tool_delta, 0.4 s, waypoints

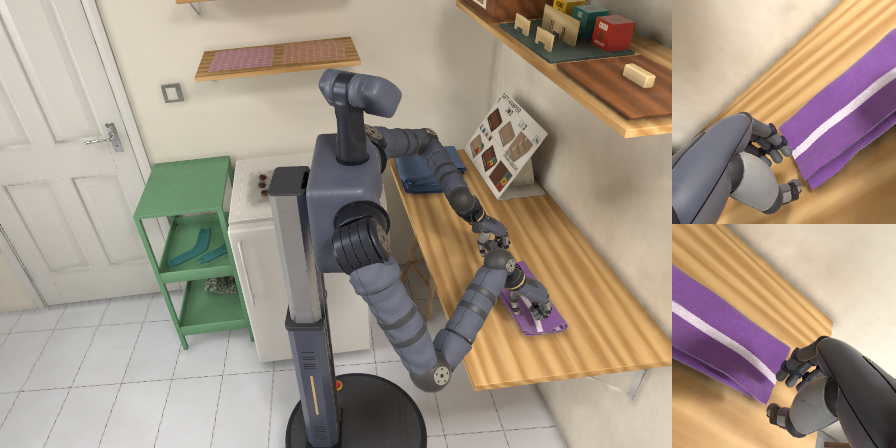R 438 1014 941, -1 100 -1, 99 1 11, 28, tips 15 25 124, 21 68 125, 4 69 125, -13 69 122, -28 71 110. L 409 1013 1186, -1 100 0, -100 -1 -5, 28, tips 15 -25 124, 21 -69 125, 4 -69 125, -13 -69 122, -28 -71 109. Base. Camera 1103, -4 59 81, 100 7 0

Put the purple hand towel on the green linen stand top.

R506531505499500497542t500479500i500521500m500520500r500522499l500520499 L507470506500500499542t500521500i500479500m500479500r500480500l500482500 B500500500
